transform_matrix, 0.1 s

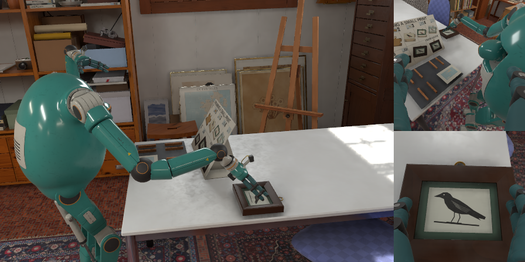R 525 -662 69, 59 -34 -74, -45 -89 5, 126, tips 0 -75 145, 12 74 146, -12 74 147. L 245 257 463, 16 -93 -34, -98 -20 9, 126, tips 0 75 145, 12 -74 147, -12 -74 147. Base. Camera -421 -1575 837, 54 76 -37, 80 -59 -4
right matrix: 0.673 -0.452 0.585 0.525 -0.302 -0.891 -0.340 -0.662 0.675 0.052 -0.736 0.069; gripper: 0.126; thumb: 0.000 -0.075 0.145; index: 0.012 0.074 0.146; middle: -0.012 0.074 0.147
left matrix: 0.148 -0.976 0.161 0.245 -0.316 -0.201 -0.927 0.257 0.937 0.086 -0.338 0.463; gripper: 0.126; thumb: 0.000 0.075 0.145; index: 0.012 -0.074 0.147; middle: -0.012 -0.074 0.147
base: 0.000 0.000 0.000

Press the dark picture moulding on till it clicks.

right matrix: 0.674 -0.452 0.585 0.525 -0.302 -0.891 -0.340 -0.661 0.675 0.052 -0.736 0.060; thumb: 0.000 -0.075 0.146
left matrix: 0.148 -0.976 0.161 0.245 -0.316 -0.201 -0.927 0.257 0.937 0.087 -0.338 0.463
